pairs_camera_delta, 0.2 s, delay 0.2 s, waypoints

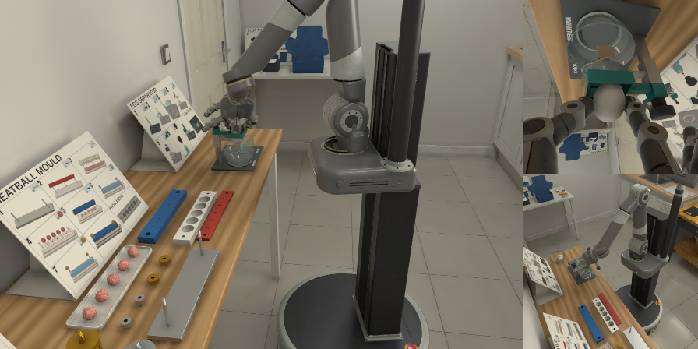R -94 -182 1535, -9 38 92, -99 -9 -5, 34, tips 0 -33 178, 30 110 168, 0 24 191, -30 109 169. Base. Camera 1556, -5 -89 -45

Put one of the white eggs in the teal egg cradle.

position x=+0 y=+0 z=+0 rotation rx=-0.3 ry=-0.2 rz=+0.3 grip=+15 thumb thumb_x=+0 thumb_y=-18 thumb_z=+0 index index_x=+0 index_y=+0 index_z=+0 middle middle_x=+0 middle_y=-1 middle_z=+0 ring ring_x=+0 ring_y=+0 ring_z=+0 | base forward=+0 left=+0 turn_left=+0.0
